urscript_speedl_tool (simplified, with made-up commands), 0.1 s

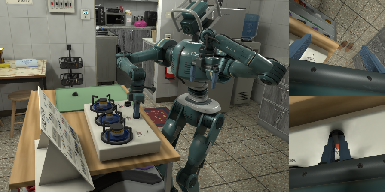R -20 542 1190, 0 100 0, 33 0 -94, 11. L 277 334 1099, 0 100 0, 62 -1 -79, 110. Base. Camera 632, 1 35 94, 100 -4 0

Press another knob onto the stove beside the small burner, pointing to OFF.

right: speedl(in_tool([0.000, 0.000, -0.015, 0.00, 0.00, 0.00]), a=5)
right: rq_move(188)
left: speedl(in_tool([0.000, 0.000, 0.000, 0.00, 0.00, 0.00]), a=5)
left: rq_move(0)
set_base([0.000, 0.000, 0.00])
